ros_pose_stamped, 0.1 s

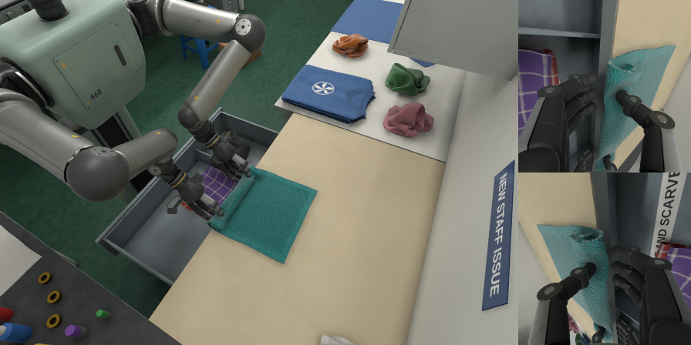R 470 -75 793, 68 3 -73, -73 2 -68, 20, tips 0 -20 144, 23 18 147, 0 17 147, -23 17 147. L 471 97 792, 67 -2 -74, 74 1 67, 24, tips 0 24 145, 23 -17 146, 0 -17 147, -23 -18 146. Base. Camera 832 -357 1592, -32 49 -81, 87 49 -4
right_pose: {position: {x: 0.4703, y: -0.0753, z: 0.7926}, orientation: {x: -0.655, y: 0.661, z: -0.247, w: 0.271}}
right_gripper: {position: 0.0201}
right_thumb: {thumb_x: 0.0000, thumb_y: -0.0205, thumb_z: 0.1444}
right_index: {index_x: 0.0230, index_y: 0.0176, index_z: 0.1467}
right_middle: {middle_x: 0.0000, middle_y: 0.0174, middle_z: 0.1465}
right_ring: {ring_x: -0.0230, ring_y: 0.0174, ring_z: 0.1466}
left_pose: {position: {x: 0.4707, y: 0.0968, z: 0.7916}, orientation: {x: 0.658, y: 0.661, z: 0.248, w: 0.261}}
left_gripper: {position: 0.0236}
left_thumb: {thumb_x: 0.0000, thumb_y: 0.0243, thumb_z: 0.1447}
left_index: {index_x: 0.0230, index_y: -0.0170, index_z: 0.1465}
left_middle: {middle_x: 0.0000, middle_y: -0.0171, middle_z: 0.1465}
left_ring: {ring_x: -0.0230, ring_y: -0.0178, ring_z: 0.1464}
base: {forward: 0.0000, left: 0.0000, turn_left: 0.000}

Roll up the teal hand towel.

right_pose: {position: {x: 0.4725, y: -0.0755, z: 0.7948}, orientation: {x: -0.657, y: 0.662, z: -0.244, w: 0.268}}
right_gripper: {position: 0.0131}
right_thumb: {thumb_x: 0.0000, thumb_y: -0.0169, thumb_z: 0.1448}
right_index: {index_x: 0.0230, index_y: 0.0130, index_z: 0.1465}
right_middle: {middle_x: 0.0000, middle_y: 0.0127, middle_z: 0.1464}
right_ring: {ring_x: -0.0230, ring_y: 0.0127, ring_z: 0.1465}
left_pose: {position: {x: 0.4732, y: 0.0971, z: 0.7926}, orientation: {x: 0.659, y: 0.663, z: 0.245, w: 0.259}}
left_gripper: {position: 0.0154}
left_thumb: {thumb_x: 0.0000, thumb_y: 0.0199, thumb_z: 0.1447}
left_index: {index_x: 0.0230, index_y: -0.0125, index_z: 0.1465}
left_middle: {middle_x: 0.0000, middle_y: -0.0125, middle_z: 0.1465}
left_ring: {ring_x: -0.0230, ring_y: -0.0139, ring_z: 0.1464}
base: {forward: -0.0001, left: 0.0000, turn_left: 0.000}
